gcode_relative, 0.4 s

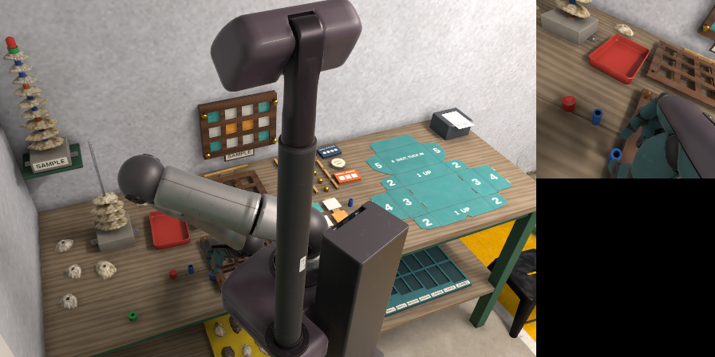R 361 47 56, 11 29 -95, 94 -34 0, 16, tips 15 25 124, 15 69 125, 6 43 75, -10 40 66, -22 39 60. Base. Camera -425 540 1152, 57 -52 -64, -67 -74 1

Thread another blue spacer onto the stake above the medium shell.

G91 G1 X-0.6 Y0.2 Z-9.3 A0.0 B0.0 C0.0 S15.8
